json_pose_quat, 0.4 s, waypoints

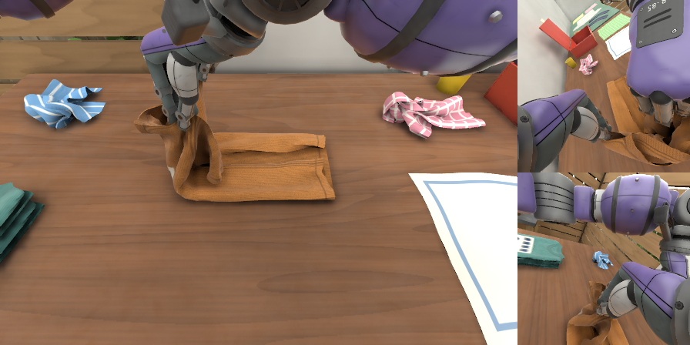R 476 107 156, 0 20 -98, 64 75 15, 0, tips 13 37 126, 19 50 125, 3 50 126, -13 47 122. L 602 96 156, 0 21 -98, -18 96 21, 0, tips 13 -40 126, 22 -50 126, 4 -50 127, -13 -47 122. Base. Head 0 49. Camera 210 0 348, 66 0 -75, 0 -100 0
{"right": {"position": [0.476, 0.107, 0.156], "rotation": [0.032, -0.339, -0.935, -0.094], "gripper": 0.000, "thumb": [0.013, 0.037, 0.126], "index": [0.019, 0.050, 0.125], "middle": [0.003, 0.050, 0.126], "ring": [-0.013, 0.047, 0.122]}, "left": {"position": [0.602, 0.096, 0.156], "rotation": [0.008, -0.088, 0.991, 0.105], "gripper": 0.000, "thumb": [0.013, -0.040, 0.126], "index": [0.022, -0.050, 0.126], "middle": [0.004, -0.050, 0.127], "ring": [-0.013, -0.047, 0.122]}, "base": [0.000, 0.000, 0.000], "head": [-0.001, 0.851]}

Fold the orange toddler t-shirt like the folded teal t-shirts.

{"right": {"position": [0.476, 0.063, 0.151], "rotation": [0.045, -0.356, -0.927, -0.112], "thumb": [0.017, 0.060, 0.118], "index": [0.019, 0.037, 0.120], "middle": [0.004, 0.044, 0.123], "ring": [-0.013, 0.048, 0.122]}, "left": {"position": [0.602, 0.053, 0.150], "rotation": [0.010, -0.088, 0.987, 0.131], "thumb": [0.017, -0.064, 0.117], "index": [0.020, -0.036, 0.120], "middle": [0.004, -0.042, 0.122]}}
